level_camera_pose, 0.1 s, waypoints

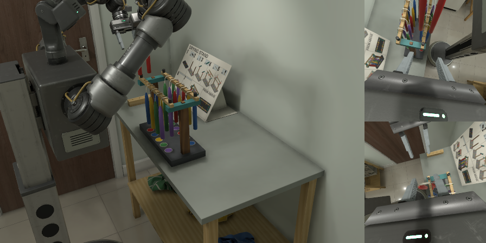R -189 427 1522, -28 77 57, 90 0 44, 42. L -256 502 1635, 28 79 -55, -90 1 -44, 58. Base. Camera 904, -2 48 88, 100 4 0
R453607631472577557590500544042 L436625659528579445410501456058 B500500500

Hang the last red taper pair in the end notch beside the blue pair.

R453609630472577557590500544033
